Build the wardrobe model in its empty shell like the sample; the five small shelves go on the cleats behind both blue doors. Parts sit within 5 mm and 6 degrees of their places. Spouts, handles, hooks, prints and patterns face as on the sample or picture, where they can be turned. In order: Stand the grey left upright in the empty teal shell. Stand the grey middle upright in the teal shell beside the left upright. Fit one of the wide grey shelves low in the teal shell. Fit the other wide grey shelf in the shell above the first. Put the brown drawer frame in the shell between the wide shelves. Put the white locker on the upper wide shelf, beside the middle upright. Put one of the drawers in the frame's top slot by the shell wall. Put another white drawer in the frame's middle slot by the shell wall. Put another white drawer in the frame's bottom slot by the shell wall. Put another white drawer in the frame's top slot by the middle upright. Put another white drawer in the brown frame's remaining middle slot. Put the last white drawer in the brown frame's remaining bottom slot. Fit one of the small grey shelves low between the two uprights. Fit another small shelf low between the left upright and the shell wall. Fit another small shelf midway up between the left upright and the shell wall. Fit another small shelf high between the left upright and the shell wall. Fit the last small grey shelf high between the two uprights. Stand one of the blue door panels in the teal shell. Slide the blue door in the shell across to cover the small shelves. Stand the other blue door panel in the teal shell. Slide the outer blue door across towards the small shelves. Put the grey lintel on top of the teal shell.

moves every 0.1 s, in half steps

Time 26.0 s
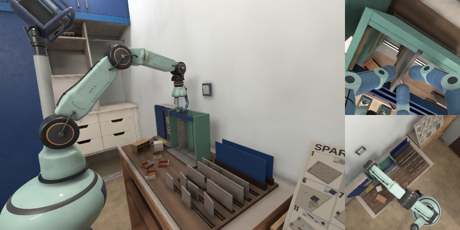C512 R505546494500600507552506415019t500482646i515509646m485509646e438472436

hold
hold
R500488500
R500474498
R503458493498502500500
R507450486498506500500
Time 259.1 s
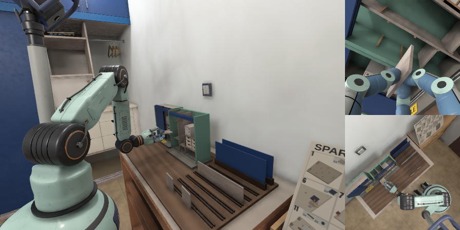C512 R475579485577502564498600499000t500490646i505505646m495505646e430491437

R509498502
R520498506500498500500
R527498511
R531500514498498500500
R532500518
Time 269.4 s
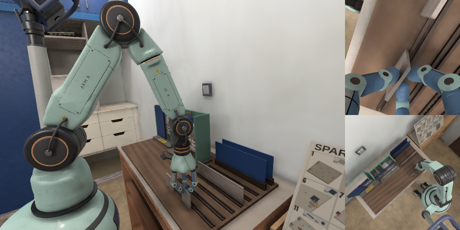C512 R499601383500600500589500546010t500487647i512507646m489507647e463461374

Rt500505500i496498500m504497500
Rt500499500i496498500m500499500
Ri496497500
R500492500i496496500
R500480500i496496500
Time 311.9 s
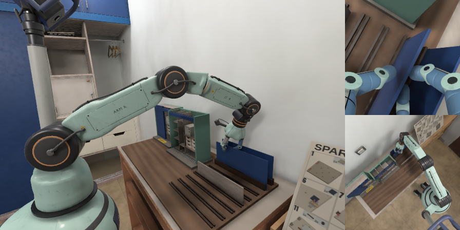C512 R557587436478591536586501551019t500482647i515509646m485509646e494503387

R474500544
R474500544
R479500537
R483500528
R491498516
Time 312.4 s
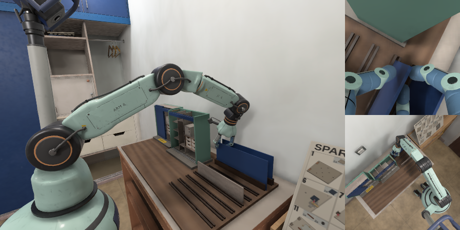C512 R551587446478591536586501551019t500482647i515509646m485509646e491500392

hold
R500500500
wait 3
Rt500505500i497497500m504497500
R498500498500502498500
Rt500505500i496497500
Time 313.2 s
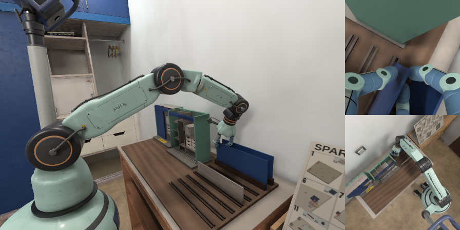C512 R551587446479591536586500550013t500486647i513507646m487508647e490499392

Rt500505500i496498500m504497500
Rt500505500i496498500m504498500
R500500500t500501500i496498500m504497500
Ri501500500m505497500
Rt500499499m505496499
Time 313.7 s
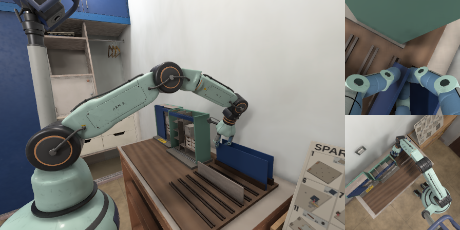C512 R551587446479591536586500550006t500488647i509506647m492506647e490498392

Rt500503499i498498499m502498499
Rt500508497i491495496m507495495
R500498500t500513494i485491492m512492491
R503488495t500515492i484490490m515490489
R506474491
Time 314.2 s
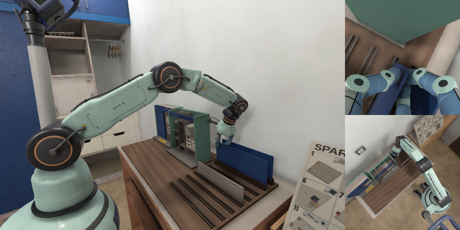C512 R551586446479591536586500550001t500490647i506504646m495504646e490498392

R507462486498498498500
R511452482493498497500i486491490
R514442477489500494500
R513436475484500491500
R515432474481500487500
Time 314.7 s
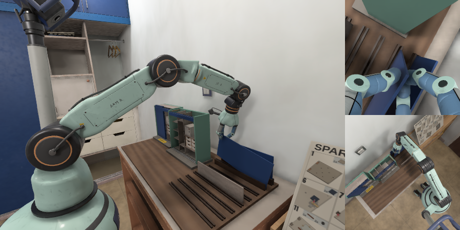C512 R554573440483594529586500551000t500490647i505504645m495504646e488492390

R515436474477500486500
R515438473473500485500
R517438472470500482500
R515444474467500480500
R512452477468500482500
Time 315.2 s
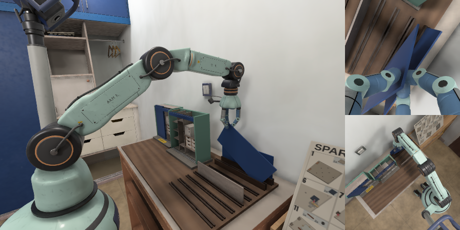C512 R559556432498600504586500551000t500490647i505504645m495504646e483486392

R511462482470500484500
R510472488475500487500
R507486493486500491500
R502496498495500497500
hold
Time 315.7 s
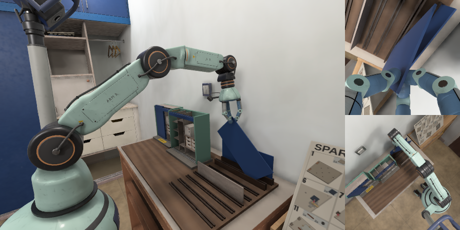C512 R561550428508599487586500551000t500490647i505504645m495504646e480486395

hold
hold
hold
R500502500
hold
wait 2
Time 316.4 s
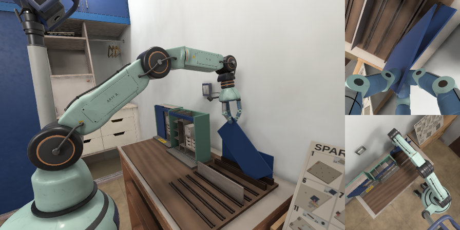C512 R561550428507599487586500551000t500490647i505504645m495504646e480486395

R502498498502500502500t500520488i480487484m521486482
R503494495505500503500t500523485i476485479m525484478
R505492493509500504500t500524485i475485479m526484478
R505490493509500506500
R503486493507500505500
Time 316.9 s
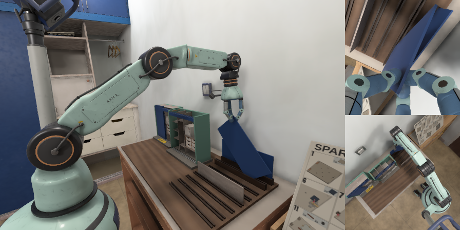C512 R562548427503600493586501551000t500491646i505504645m495504646e482486393

R502484498505500503500
R500484500504500501500
R500488500502500502500
R500492500
hold
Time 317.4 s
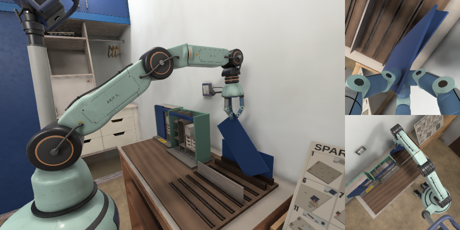C512 R562545427502600496586500551000t500491646i505504645m495504646e483487392

hold
R500484500504500501500
R498466500507500505500
R491452498514500507500
R481448498520500510500
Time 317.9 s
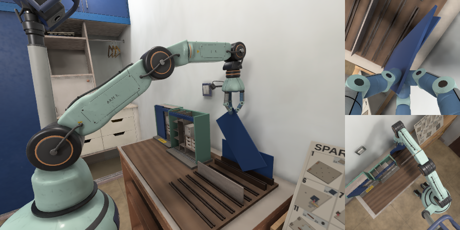C512 R561538427498600504586500551000t500491646i505504645m495504646e483487391

R464442495530500516500
R447444490537498523500
R434444487540498525500
R430446486537500523500
R422444485535500522500
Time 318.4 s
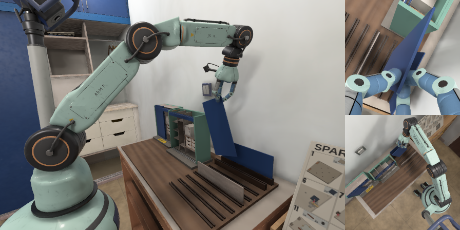C512 R544523425480591535586499551000t500491646i505504645m495504646e476473379

R417442484531500520500
R412442487524500516500
R411444495519500513500
R412446508512500508500
R412448520505500505500
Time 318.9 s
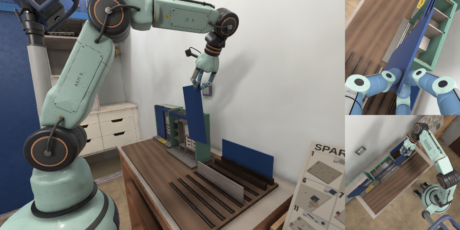C512 R521507425471581551586499551000t500491646i505504645m495504646e457457371

R414450529503498504500
R414450538505498505500
R420452547505500505500
R430454557505500503500
R440456569505500503500
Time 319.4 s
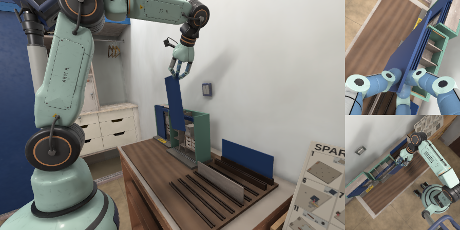C512 R499494438469578554586500551000t500491646i505505645m495504646e441450370

R451456579505500505500
R468458586505500503500
R483460587505500503500
R497466576505500503500
R510474559505500503500
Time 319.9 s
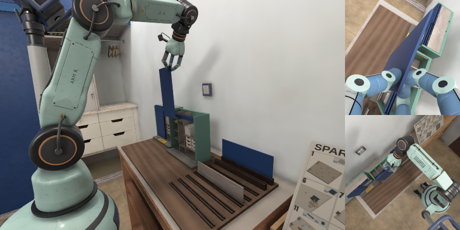C512 R493484460467576556586501551000t500491646i505505645m495504646e442452377

R516482538
R518488521
R518492509502502500500
R515494505
R509498504
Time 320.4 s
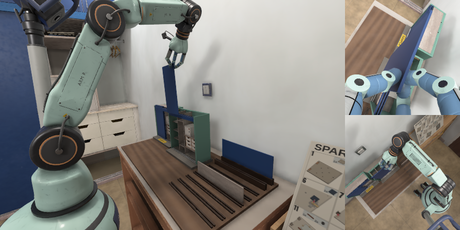C512 R498481464467575557586500550000t500491646i505505645m495504646e449455382

R507498505
hold
R502500502
hold
hold
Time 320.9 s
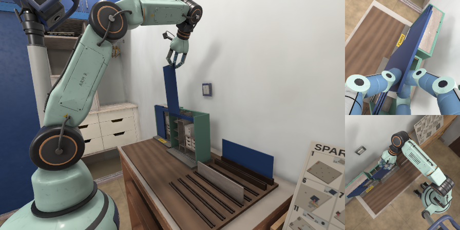C512 R499481465467575557586500550000t500491646i505505645m495504646e450456383

hold
hold
hold
hold
hold
hold
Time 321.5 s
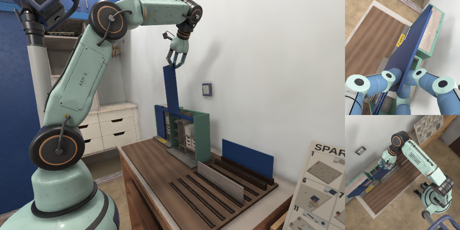C512 R499481465467575557586500550000t500491646i505505645m495504646e450456383

hold
hold
hold
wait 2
R504500501
R509500504
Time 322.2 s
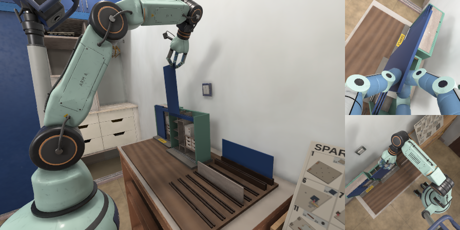C512 R499481465467575557586500550000t500491646i505505645m495504646e450456383

R516500509498498500500
R521500514
R526500517498498500500
R528500517498498498500
R528500517498498498500
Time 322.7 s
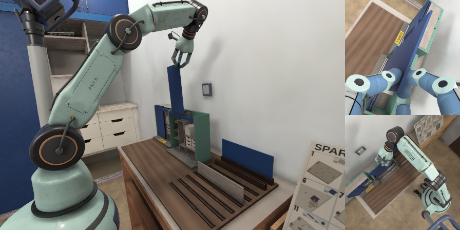C512 R506481469466577554585501552000t500491646i505505645m495504646e459463389

R523500514498498500500
R518500511498498500500
R512500508
R505500503
hold
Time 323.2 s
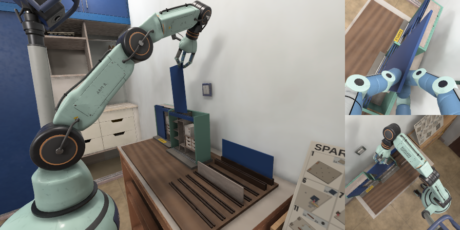C512 R509481471466578553585502553000t500491646i505505645m495504646e466471394

R500500500
hold
hold
hold
R500502500
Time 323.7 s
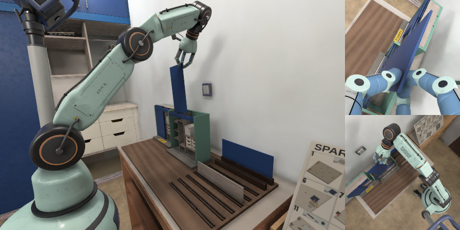C512 R509481471466578553585501553000t500491646i505505645m495504646e466471394

R502506500
R502508500
R500510500
R500510500
R500510500
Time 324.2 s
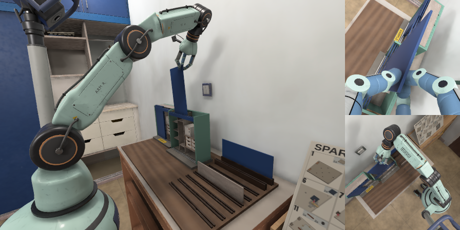C512 R509484471465577553585502553000t500491646i505505645m495504646e465469394

R500510500
R500510500
R500510500
R500510500
hold
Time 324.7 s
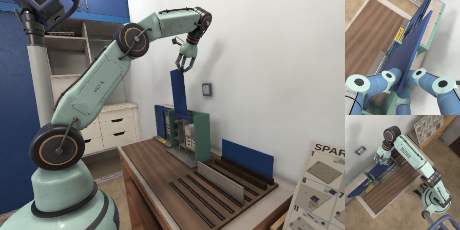C512 R509487471466577553585502553000t500491646i505505645m495504646e464468393

hold
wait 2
R497506496
R495512497502500498500
R497520496
R500530498500500500500
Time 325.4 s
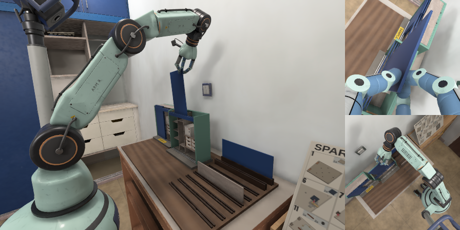C512 R509489471466577554585500553000t500491646i505505645m495504646e461465391

R504544501
R504554501498500500500
R502566502
R500574500
R500580500
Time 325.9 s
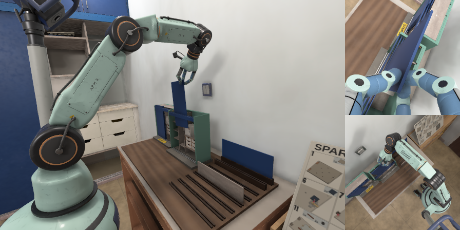C512 R509505471466578553585501553000t500491646i505505645m495504646e459464390

R500582500
R500582500
R500582500
R500572500
R500558500
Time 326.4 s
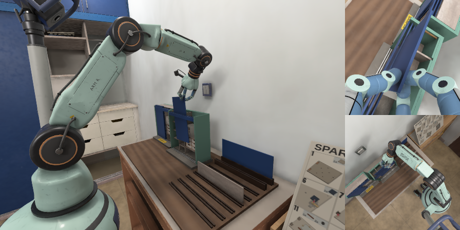C512 R509527471466578553585501553000t500491646i505505645m495504646e460464390

R500534500
hold
hold
hold
R500500500
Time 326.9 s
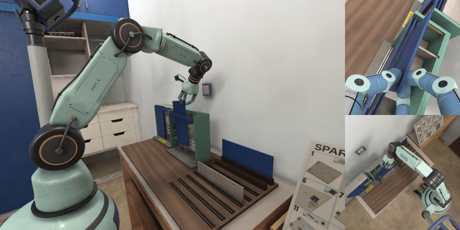C512 R509531471466578553585501553000t500491646i505505645m495504646e461465391

R500506500498500500500
R498518500493500497500
R498526502491500496500
R498530502493500495500
R498528500495500497500
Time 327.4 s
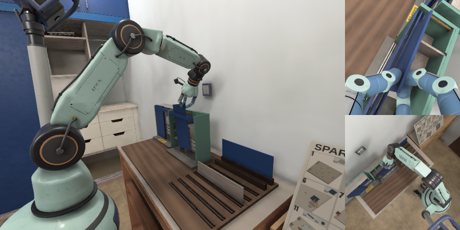C512 R509537472468581549585502553000t500491646i505505645m495504646e461466392

R500522500
R500516500
R500514500
R500510500
R500504500
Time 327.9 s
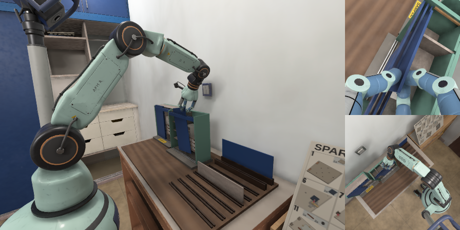C512 R509541472469582548585502553000t500491646i505505645m495504646e461466393

hold
hold
hold
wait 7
R500504498
R500508498
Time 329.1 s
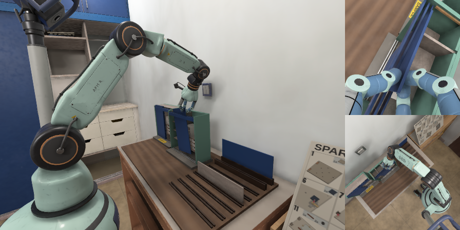C512 R509542471469582548585502553000t500491646i505505645m495504646e461466393

R500508500
R500508500
R500510500
R500510500
R500508500
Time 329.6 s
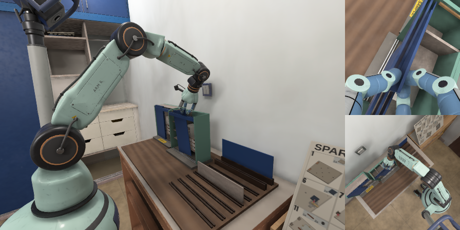C512 R509544471468582548585502553000t500491646i505505645m495504646e462467393

R500504500
R500502500
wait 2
Rt500518490i481488486m520487485
Rt500506497i493496496m507495496
R500498500t500499500i501500500m499500500
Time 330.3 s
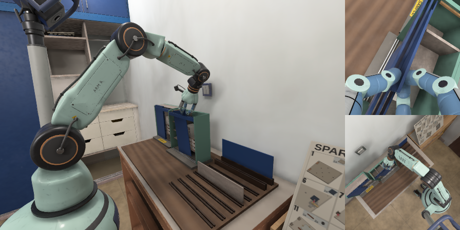C512 R509545471469582548585502553001t500490647i505505645m495505646e462467393

Rt500497500i503502500m497502500
Rt500496499i504502499m496502499
Rt500494499i506502500m494503500
Ri506502501m493503500
Rt500498501m495502501
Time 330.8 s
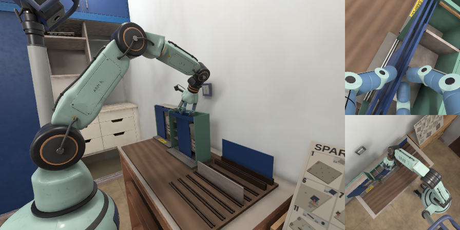C512 R509545471469582548585502553015t500483646i512508645m488508646e462467393

Ri503501501m496501501
R500498500
hold
hold
hold
R500488500t500489499i510505500m491505500
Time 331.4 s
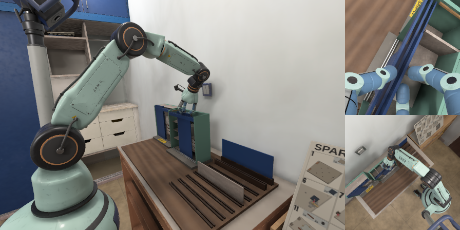C512 R509544471468582548585502553017t500483647i514508646m485509647e462467393

R500474500
R498464498500500498500
R491462496497500496500t500497500
R472474483495494485500
R451492469494488473500
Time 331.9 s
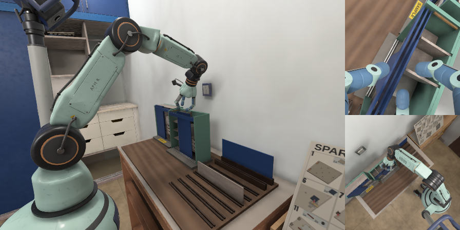C512 R507537470472584546584498554038t500473646i524513646m477514647e457463391

R436516458492482461500
R436536454489480453500
R448556455487478447500
R465574460485476448500
R483584467486478450500
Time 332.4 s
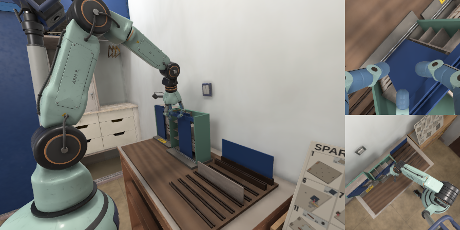C512 R493549458504594535566471570038t500473646i524513646m477514647e437451381

R493590473488478449500
R500580480489482457500
R505568485491486465500
R506554491495490475500
R505540493496492482500
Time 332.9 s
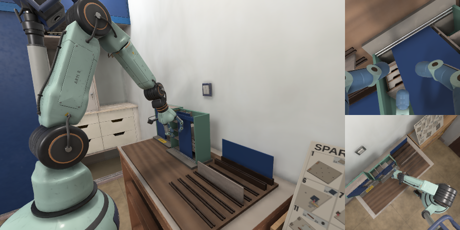C512 R494569452533590530541458581038t500473646i524513646m477514647e437452385

R505532495497494484500
R505530493495494487500
R505526493495494487500
R505526495497494486500
R505526495498496488500
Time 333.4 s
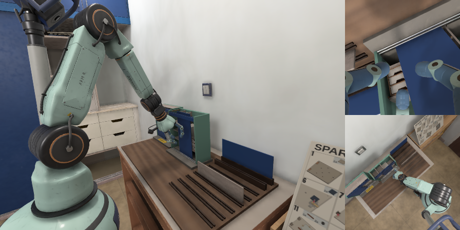C512 R496577450542586529530457585038t500473646i524513646m477514647e439454390

R505528495498496488500
R505536493496492482500
R506548491495490476500
R508564488494486469500
R507580484493484463500
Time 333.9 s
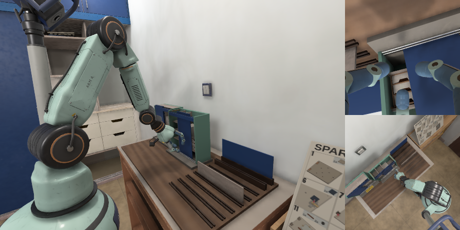C512 R498589448556578529514456589038t500473646i524513646m477514647e445461400

R505582485492482459500
R507578486492482461500
R518552498494488473500
R531524510497494484500
R533508514
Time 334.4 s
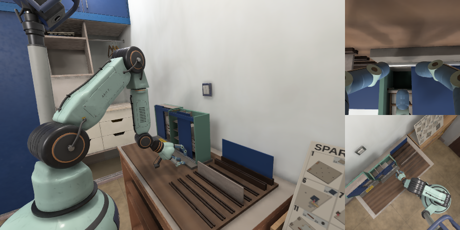C512 R503604447571562533491461592038t500473646i524513646m477514647e455479417

R527504515
R516500511
hold
hold
hold
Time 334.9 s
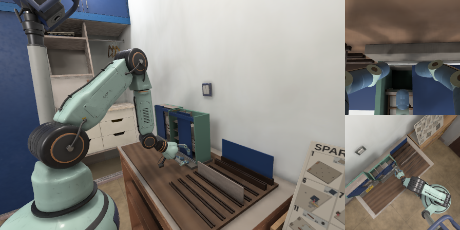C512 R506604449572561533491461592038t500473646i524513646m477514647e456480417

R505500503
R511502506
R516502509502498500500
R518500511
R518500511
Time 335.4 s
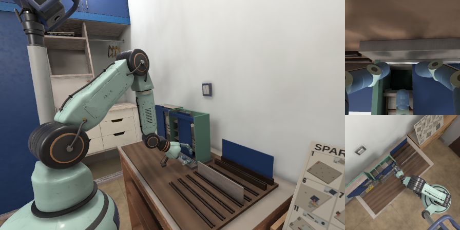C512 R510604451572561534490460591038t500473646i524513646m477514647e458481417

R515502511
R507502515
R500500518
R491500524
R484500530
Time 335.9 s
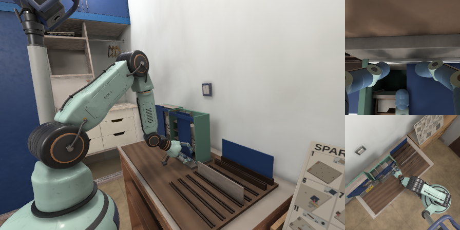C512 R510605456572561534490460591038t500473646i524513646m476513646e457482418

R480500535
R477500537
R477500539
R477500539
R480500533
